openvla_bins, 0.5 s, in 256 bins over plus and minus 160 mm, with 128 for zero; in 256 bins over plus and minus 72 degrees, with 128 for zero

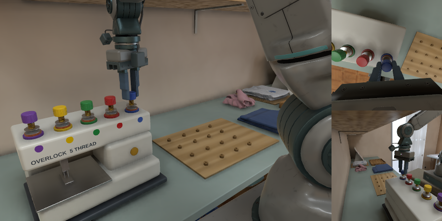R -98 -47 619, 1 94 34, 55 -29 78, 27. Base. Camera 418, -2 -94 -34

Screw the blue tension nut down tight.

128 128 127 127 130 129 97 128 128 128
